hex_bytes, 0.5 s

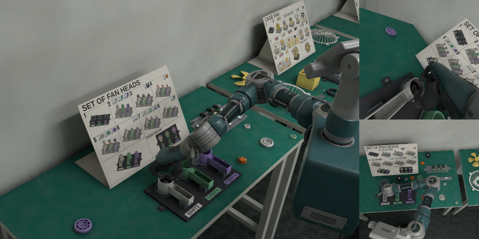R 23 979 1054, -5 100 1, -98 -5 20, 14, tips 18 26 107, 18 67 108, 6 44 68, -10 41 61, -22 40 55. Base. Camera 1035, 4 57 82, 100 -7 0

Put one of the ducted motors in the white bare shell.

7AA814782800800800D3E7F580C7DE8017E87EA8008018308027FC8298057F581D800800800
